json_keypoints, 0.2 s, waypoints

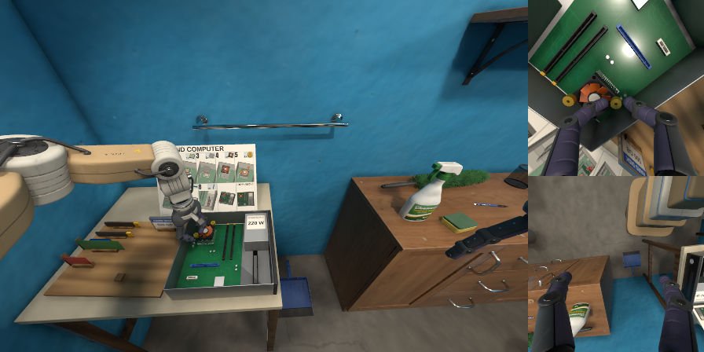R 299 -364 1109, 0 0 -100, 0 100 0, 126, tips 0 -74 146, 0 74 147. L 442 286 858, 0 0 -100, -86 50 0, 22, tips 0 19 146, 0 -19 147. Base. Camera 108 9 1387, 79 9 -61, 11 -99 0
{"right": {"points": [299.7, -364.4, 1228.6, 299.4, -437.5, 1108.6, 299.4, -291.4, 1108.6], "thumb": [0.0, -74.4, 146.1], "index": [0.0, 73.7, 146.7]}, "left": {"points": [441.5, 286.4, 977.6, 423.5, 296.6, 857.5, 459.9, 275.4, 857.6], "thumb": [0.0, 19.4, 146.2], "index": [0.0, -19.3, 147.2]}, "base": [0.0, 0.0, 0.000]}

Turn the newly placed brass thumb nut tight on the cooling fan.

{"right": {"points": [299.8, -364.6, 1228.7, 299.7, -437.8, 1108.7, 299.7, -291.7, 1108.6], "index": [0.0, 73.6, 146.8]}, "left": {"points": [442.1, 287.0, 977.9, 421.2, 287.0, 857.9, 463.4, 286.5, 857.9], "thumb": [0.0, 19.3, 146.1], "index": [0.0, -19.4, 147.1]}}
